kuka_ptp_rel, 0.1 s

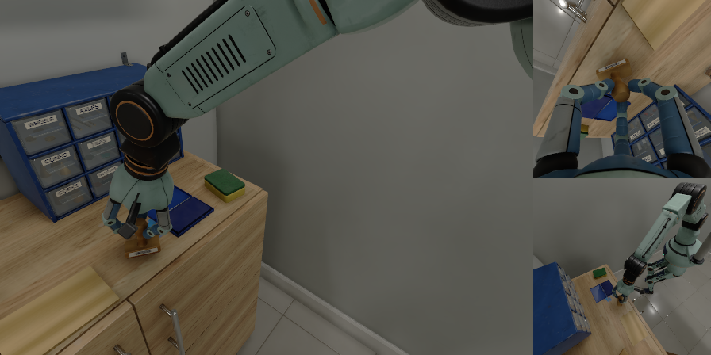R joints -56 49 74 -11 34 8, 364 581 883, 17 27 -95, 54 78 32, 24, tips 0 -21 146, 16 9 146, -18 10 146. Torso joints 267. Camera -38 445 1271, 79 -18 -58, -17 -98 8

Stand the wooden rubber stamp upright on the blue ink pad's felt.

PTP_REL {A1 -0.06, A2 -0.48, A3 -0.04, A4 0.10, A5 0.52, A6 -0.09}
GRIP(9.1)
